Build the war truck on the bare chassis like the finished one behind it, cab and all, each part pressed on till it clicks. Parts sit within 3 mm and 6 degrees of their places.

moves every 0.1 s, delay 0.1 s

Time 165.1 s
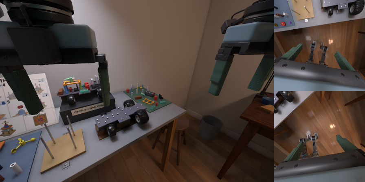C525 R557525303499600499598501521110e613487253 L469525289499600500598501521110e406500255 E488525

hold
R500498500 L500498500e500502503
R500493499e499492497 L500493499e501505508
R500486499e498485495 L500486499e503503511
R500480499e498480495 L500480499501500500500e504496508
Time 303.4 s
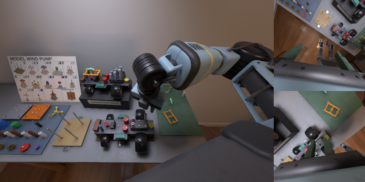C545 R511589311509598516587500450026e581538322 L425519270499600500594500535110e377502221 E480545

R526516538497506502500
R528521540497507502500
R529522541497507502500
R528520542497507503500
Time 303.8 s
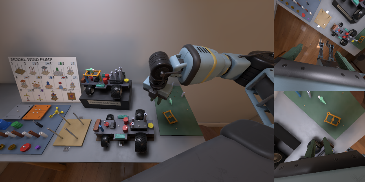C545 R523598330508599510581500442026e595543318 L424520271499600500594501535110e376502221 E480545

R528521541497507503500
R529521541498507502500
R529521541498506502500
R527521541497506503500
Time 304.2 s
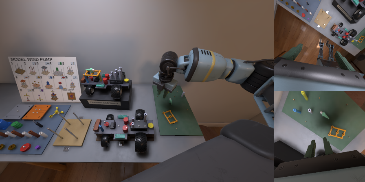C545 R534606346506600505575499434026e603547314 L424520271499600500594501535110e376502221 E480545

R527520540497507503500
R524517535498506502500
R520515529499505502500
R512512520
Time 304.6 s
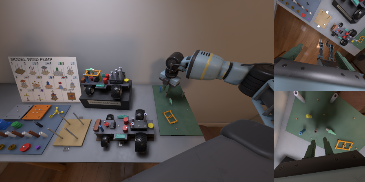C545 R545615363502600500569499427026e603551313 L424520271499600500594501535110e376502221 E480545

R507510511500502501500
R502505505
hold
R500500500
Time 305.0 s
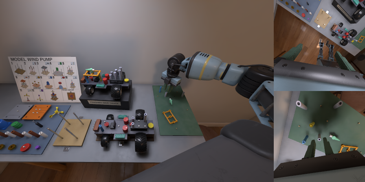C545 R549619369500600499566499425026e602553313 L424520271499600500594501535110e376502221 E480545

hold
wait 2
R500505500
R500509500
R500514500e498502502
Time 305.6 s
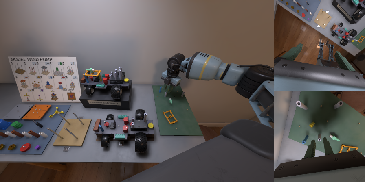C545 R549620369500600500566500425026e602553313 L424520271499600500594501535110e377502221 E480545

R500516500
R500514500
R500509500
R500505500500500499500
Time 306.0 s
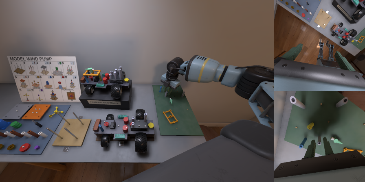C545 R549625369500600500566500425026e602554313 L425519270499600500594501535110e377502221 E480545

R500502500
R500500500
R500500500500500500474
hold
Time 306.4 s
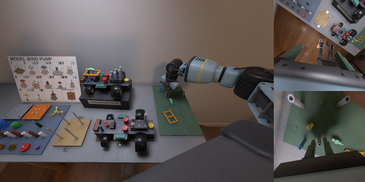C545 R549627369501600500566499425026e601554314 L425519270499600500594501535110e377502221 E480545

hold
hold
hold
hold
R500493499
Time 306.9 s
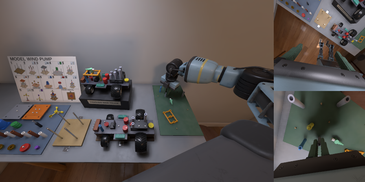C545 R549626369501600500566499425011e601554314 L425519270499600500594501535110e377502221 E480545

R499485498
R495481494
R489480487
R482479478
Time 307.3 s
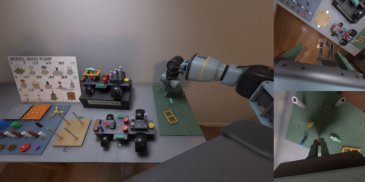C545 R548621367501600500566499425011e602552313 L425519270499600500594501535110e377502221 E480545

R476479470
R472478465
R471477463
R470476463
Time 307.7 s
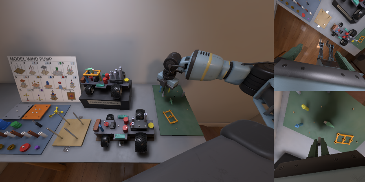C545 R540613357501600500566499425011e603549313 L424519270499600500594501535110e377502221 E480545

R469476464e490489506
R470477463e487488507
R471476463e484489508
R470476463
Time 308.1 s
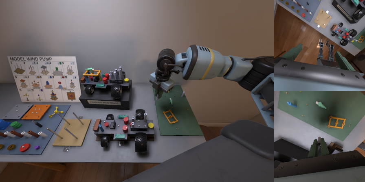C545 R526601339501600500566499425011e600545315 L425519270499600500594501535110e377502221 E480545

R470477463
R470476464
R471477464
R473482467499500500500
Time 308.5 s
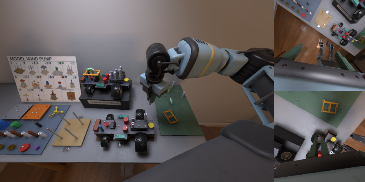C545 R514591324501600500566499425011e590540319 L425519270499600500594501535110e377502221 E480545

R477488472
R482500478e479494504
R487513485
R493524492 L500500500
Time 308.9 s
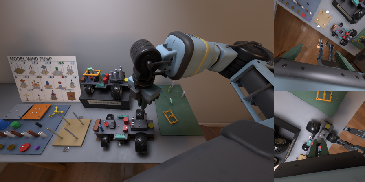C545 R503585310501600500566499425011e579537322 L425519270499600500594501535110e377502221 E480545

R497530496
R499525499
R499517500
R500509500
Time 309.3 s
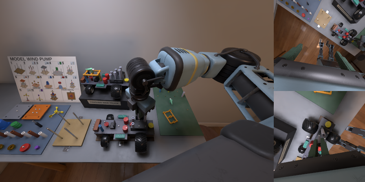C545 R501596307501600499566499425011e577543323 L424519270499600500594501535110e377502221 E480545

hold
hold
hold
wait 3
R500502500
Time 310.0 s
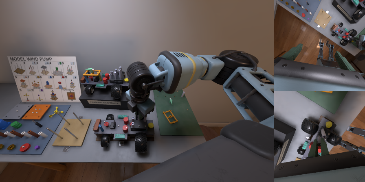C545 R501599307501600499566499425011e577544323 L424519270499600500594501535110e377502221 E480545

R501505500501500500500
R501507500
R501508500
R501509500
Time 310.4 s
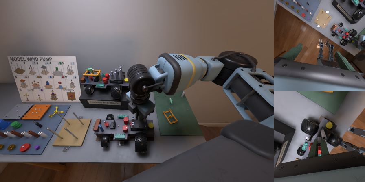C545 R501601307501600500566500425011e577545323 L424519270499600500594501535110e377502221 E480545

R502512500
R503512500
R503516500
R503516500
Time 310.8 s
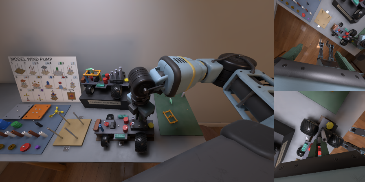C545 R501603308499600501566501425011e578547323 L424519270499600500594501535110e377502222 E480545

R504516500
hold
hold
R502508500
R500502500499500498510
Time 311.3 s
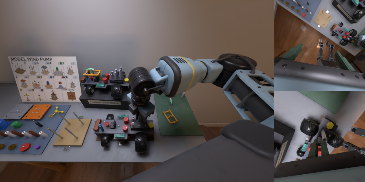C545 R501603308500600501566501425011e578547323 L424520270499600500594500535110e377502222 E480545

R500501499499500499508
hold
R500499500
R500498500
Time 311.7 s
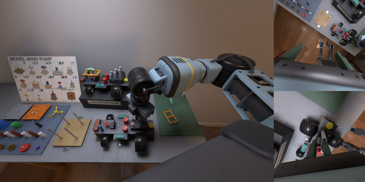C545 R501603307501600500566499425019e577547323 L424519270499600500594501535110e377502221 E480545

R500492500
R500483500
R500471500e499482500
R501464502e499478499
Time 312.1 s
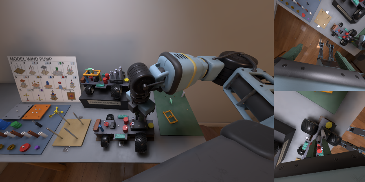C545 R501598307501600500566499425019e577545322 L424519270499600500594501535110e377502221 E480545

R506466507500499499500e504480498
R512474514501498499507
R520487524501497499500
R527497534501496498500
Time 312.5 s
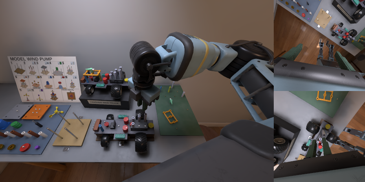C545 R505585312502600501568500426025e580537322 L424519270499600500594501535110e377502221 E480545

R531507540502496498500
R534511542502495498500
R535513543502495498500
R534514543503495498500
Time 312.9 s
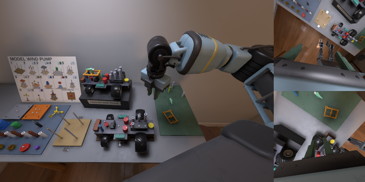C545 R518587329504600503573499431026e592539318 L424519270499600500594500535110e377502221 E480545

R534514543503494497500e518504492
R534514543503494497500e517503492
R534513543503495498500e514504493
R534514543502495498500e511504494
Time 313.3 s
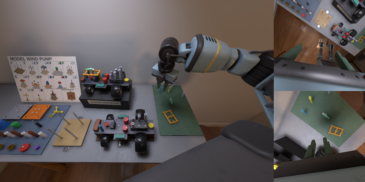C545 R533593349507599508578499437026e600541315 L424519270499600500594500535110e377502221 E480545

R534514543503495498500
R533513543503495498500
R533514543503495498500
R533514543503494498500
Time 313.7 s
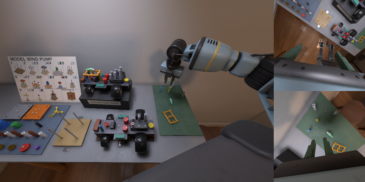C545 R548600368509599511582499443026e604543313 L424519270499600500594501535110e377502221 E480545

R534513543503494498500
R532514542503495498500
R526517535503496499500
R519520527503497499500
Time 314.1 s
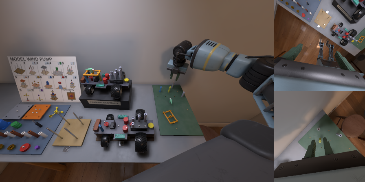C545 R562606386511598516587498450026e602546314 L424519270499600500594501535110e377502221 E480545

R511520516502498499500
R503516507
R500508502
R499502500
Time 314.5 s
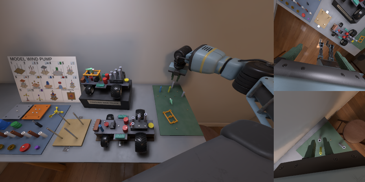C545 R567614392511598517588498452026e599550315 L424519270499600500594501535110e377502221 E480545

hold
hold
hold
R500504500
R500509500
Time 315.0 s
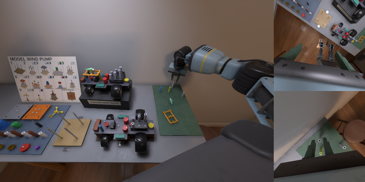C545 R566614392511598518588499452026e599550315 L424519270499600500594501535110e377502221 E480545

R499515500
R499517500500500501500
R500515499
R500510499
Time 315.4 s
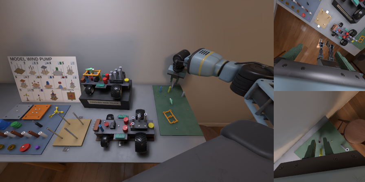C545 R566620392511598518588499452026e598552316 L424519270499600500594501535110e377502221 E480545

R500505500
hold
hold
R500500500500500500474
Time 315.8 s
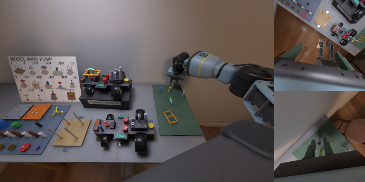C545 R566623392510598518588499452026e598554315 L424519270499600500594501535110e377502221 E480545

hold
hold
hold
hold
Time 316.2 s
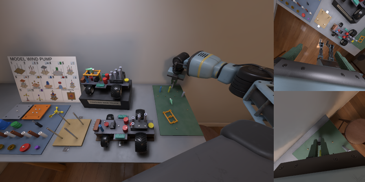C545 R566623392510598518588499452010e598554315 L424519270499600500594501535110e377502221 E480545

hold
R500492500
R499484498
R495474493
R492469487e510483497
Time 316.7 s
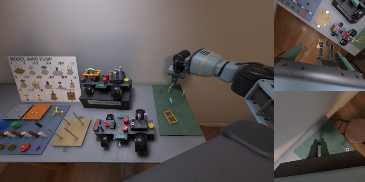C545 R566618391510598518588499452010e599552315 L424519270499600500594501535110e377502221 E480545

R490467483
R488471480
R485478477
R481485472
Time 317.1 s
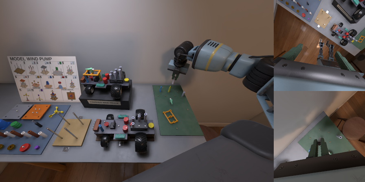C545 R562605385510598518588500452010e604545313 L424519270499600500594500535110e377502221 E480545

R476487465
R473486459
R472485456
R472486456
